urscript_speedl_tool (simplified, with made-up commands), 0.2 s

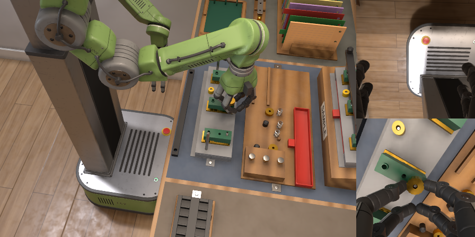R 151 800 589, 1 100 0, 92 -1 39, 19, tips 18 -18 147, 18 18 147, -18 7 143, -18 -7 144. L -74 1090 954, 0 100 0, -16 0 -99, 126, tips 18 74 147, 18 -74 147, -18 -74 147, -18 74 147. Base. Camera 1692, -1 83 56, 100 1 0

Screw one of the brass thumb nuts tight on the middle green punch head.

right: speedl(in_tool([0.004, -0.034, 0.003, 0.01, -0.01, 1.96]), a=5)
right: rq_move(246)
right: set_thumb([-0.003, -0.005, 0.005])
right: set_index([-0.005, 0.007, 0.006])
right: set_middle([0.000, 0.000, 0.000])
right: set_ring([0.000, -0.009, -0.002])
left: speedl(in_tool([0.000, 0.000, 0.000, 0.00, 0.00, 0.00]), a=5)
left: rq_move(0)
left: set_thumb([0.000, 0.000, 0.000])
left: set_index([0.000, 0.000, 0.000])
left: set_middle([0.000, 0.000, 0.000])
left: set_ring([0.000, 0.000, 0.000])
set_base([0.000, 0.000, 0.00])
